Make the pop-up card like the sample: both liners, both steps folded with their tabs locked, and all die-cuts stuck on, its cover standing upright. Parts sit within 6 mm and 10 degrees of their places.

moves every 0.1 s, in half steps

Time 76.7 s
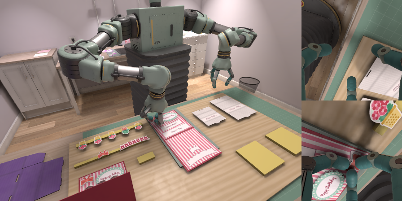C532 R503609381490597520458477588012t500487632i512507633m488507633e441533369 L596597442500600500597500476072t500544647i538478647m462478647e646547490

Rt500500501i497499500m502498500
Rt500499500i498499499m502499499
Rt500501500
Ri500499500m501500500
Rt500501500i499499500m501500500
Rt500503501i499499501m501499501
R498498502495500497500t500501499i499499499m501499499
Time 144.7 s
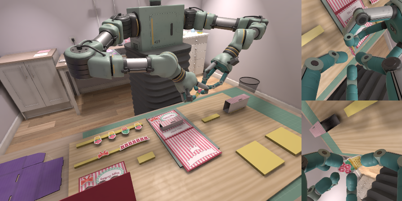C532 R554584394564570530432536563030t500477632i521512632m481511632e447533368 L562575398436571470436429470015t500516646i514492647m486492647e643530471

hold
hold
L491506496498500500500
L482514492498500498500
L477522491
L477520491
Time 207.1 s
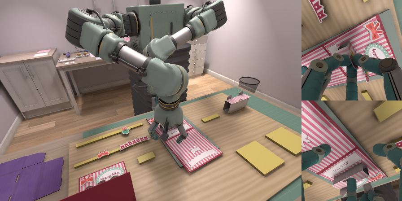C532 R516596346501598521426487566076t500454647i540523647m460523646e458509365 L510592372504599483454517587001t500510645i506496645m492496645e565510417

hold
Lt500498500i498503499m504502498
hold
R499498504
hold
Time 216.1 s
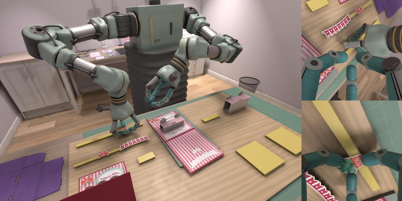C532 R472610366500600501557499582032t500475633i522513633m481511633e411518382 L501575370436571471435430470016t500516647i514492646m486492646e594548428

R502490500
R502478500
R505452503498498498500
R509432504497490495500
R520430506491460477500
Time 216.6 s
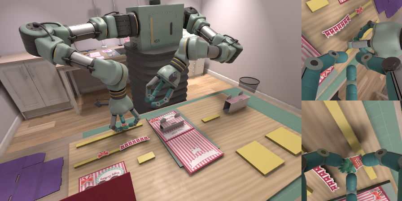C532 R473602366502600499554500584032t500475633i522513633m480511633e409516383 L501575370436571471435430470016t500516647i514492646m486492646e594548428

R530442505487428460500
R538454506484406446500
R544458502481400443500
R543464500481404445500
R541466501480410449500
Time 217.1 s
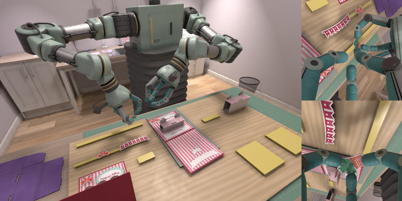C532 R482592366541591502488504599032t500475633i522513633m480511633e398517394 L501575370436571471435430470016t500516647i514492646m486492646e594548428

R539468499483416453500e496500499
R539468501483418455500
R539470499483420455500
R537472502484426458500
R531476501488436464500
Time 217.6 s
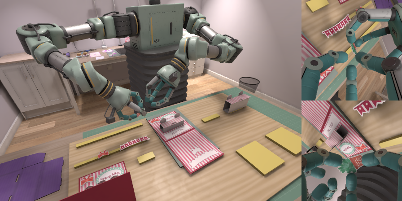C532 R491586366562575523439528574032t500475633i522513633m480511633e400517392 L501575370436571471435430470016t500516647i514492646m486492646e594547428

R523480503492456473500
hold
hold
hold
hold
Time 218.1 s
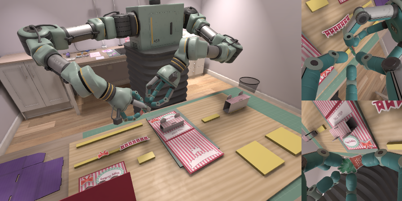C532 R493584366565570530432535564032t500475633i522513633m480511633e403518389 L501575370436571471435430470016t500516647i514492646m486492646e594547428

L493506497
L486514491
L479520490
L480518492
L480518494
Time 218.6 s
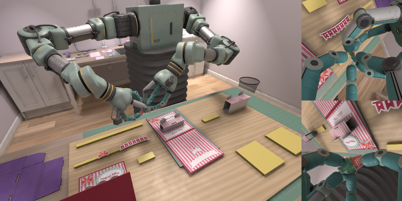C532 R493584366565570530432535564032t500475633i522513633m480511633e403518389 L498579368436571471435430470016t500516647i514492646m486492646e590549428

L484516493
L489510496
hold
hold
hold
Lt500495500i497502500m503502500
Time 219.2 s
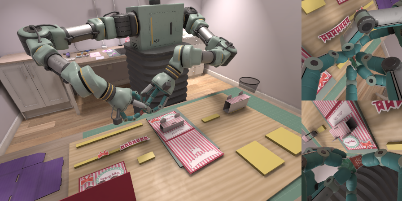C532 R493584366565570530432535564032t500475633i522513633m480511633e403518389 L496581367436571471435430470015t500516647i514492646m487492646e588550427

Li496502500m504503500
Li496502500
Lt500497498i496502498m504503498
Lt500495498i494504497m506504497
Lt500500501i499501500m501501500
L501496504t500501501
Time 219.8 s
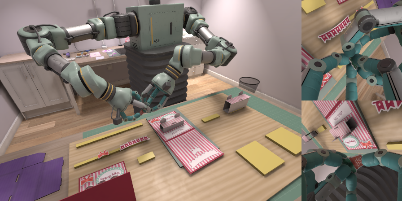C532 R493584366565570530432535564032t500475632i522513633m480511632e403518389 L496581367436571471435430470005t500510647i509494646m491494646e588550427

Lt500498498i497502498m503503498
Lt500498498i497502498m503502498
hold
Ri499498499 Lt500497499i496503498m504503498
Rt500501500i500499500m501500500
Rt500499500i501500500m499500500
Rt500498500i502501500m498501500 Lt500497499
Rt500496500i503502500m496502500
Rt500495501i504503500m495503500 Lt500498499i498502499m502502499
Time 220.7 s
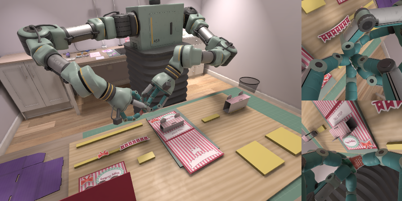C532 R493584366565570530432535564035t500474632i523513633m479511632e403518389 L496581367436571471435430470001t500509646i507495645m493495645e588550427

Rt500494500i504503499m493505500
Ri503502500 Lt500499500i499501500m501502500
R500494502i502501500 Li500501500m500501500
R489484496
R475470491 Lt500499500
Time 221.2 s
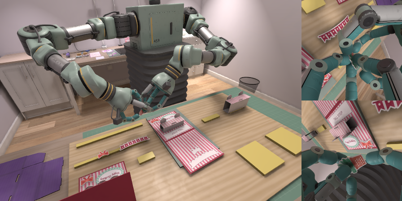C532 R493583366565570530432535564048t500468632i527516633m472516632e403518389 L496581367436571471435430470002t500510646i508495646m493495646e588550427

R466460487498500500500 Li501500500
R466460487 Lm499500500
R478472493 Lt500500499
R489484496
hold
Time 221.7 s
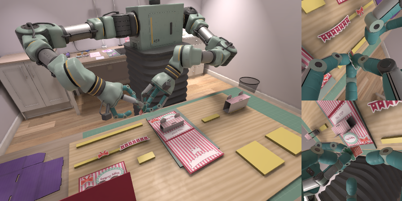C532 R487577363565570530432535564048t500468632i528516633m472516632e399517393 L496581367436571471435430470004t500510646i508494646m492495646e588550427

Lt500499500
Lt500497499i498502499m501502499
Li497502499m502502499
Li498502499
Lt500499500i500501500m501501500
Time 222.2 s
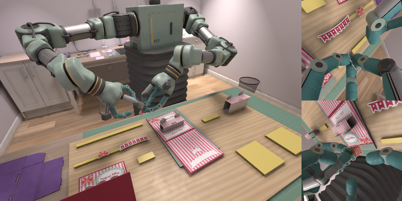C532 R487577363564570530432535564048t500468632i528516633m472516632e399517392 L496581367436571471435430470002t500510646i508495646m493495646e588550427

R501496506 Lm500501500
hold
Lm499500500
Lt500499499i501500500
hold
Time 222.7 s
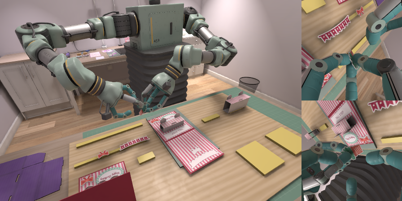C532 R487577363564570530432535564048t500468632i528516633m472516632e399517393 L496581367436571471435430470003t500510647i508495646m492495646e588550427

hold
R513500485499500506500t500497506i508504510m493504511 L508498506496514491500t500500501
R528502463497500515500t500489513i512507513m488507514 L518498508493532479500t500499500
R552504431496500528500t500487513i510506511 L529498512487554462500e492432473
R567508409494502538500 L538498514485570450500i500501500m500501500
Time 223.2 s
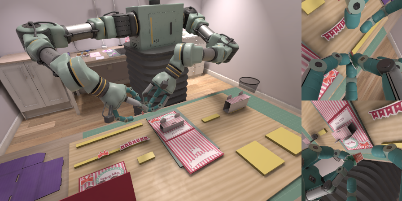C532 R490578357559575529429531564072t500458644i539523645m461522645e406516387 L498582368440577478424437484004t500510647i509494646m492495646e588544425

R581512395494504545500t500495503 L543500519481580443500
R590518399493504549500t500499500 L546500520480584441500
R600532436492504553500t500500499 L544500521480586441500
R609550483491504558500 L542500523480586439500
R603562536490502556500 L542500523480586439500m499500500
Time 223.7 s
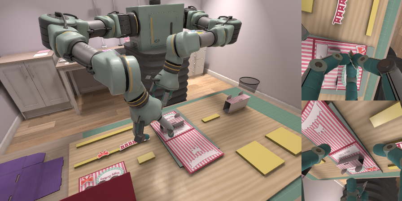C532 R509585339528593526424505565076t500454647i540523647m460523646e441510368 L509583371471595493414477545003t500510647i509495646m492495646e582522419

R590562563491502549500 L543502525480586439500
R569552566492502537500 L540510524481582443500
R549538552496502526500 L535520521484574446500
R526522531497502513500 L524536513488550464500
R512508516499500506500 L512544508e487522497
